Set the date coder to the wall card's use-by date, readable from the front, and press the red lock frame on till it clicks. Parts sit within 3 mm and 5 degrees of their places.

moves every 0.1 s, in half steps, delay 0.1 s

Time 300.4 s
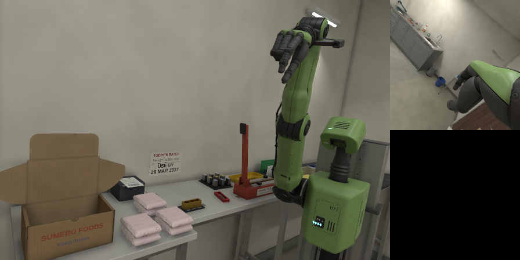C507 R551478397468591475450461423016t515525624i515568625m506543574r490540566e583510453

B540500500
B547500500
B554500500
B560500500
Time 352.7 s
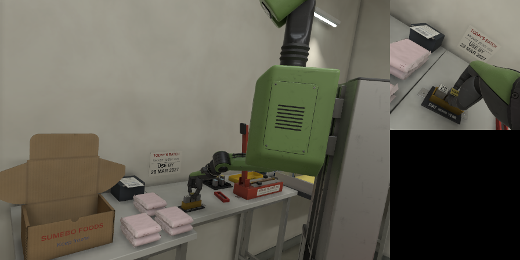C507 R512604518487599503440490580005t515532624i516560625m507545563r490542556e607549505

R500508500499500498500
R500506500
R500504500
hold
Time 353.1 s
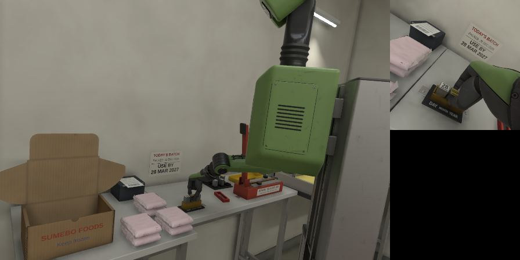C507 R512605518488599503440491579005t515533624i516560625m507545563r490542556e607550503

hold
Rt501507498i501493498
R500500500t500499500i500499500
R500498500t500498500i500501500
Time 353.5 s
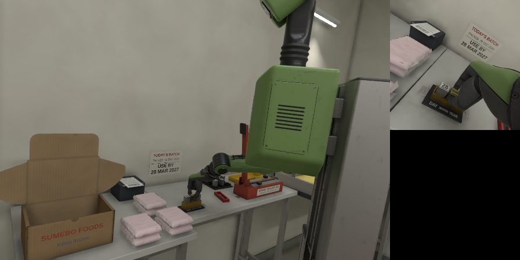C507 R513605518488599503440491580006t515532624i515561626m507545563r490542556e607550503

Rt500497500i500502500
R499498498t500497500i500504500
R499496498t500493500i500509500m500500502r500499502
R500490500501500502500t500485500i500515500m500499505r500499505
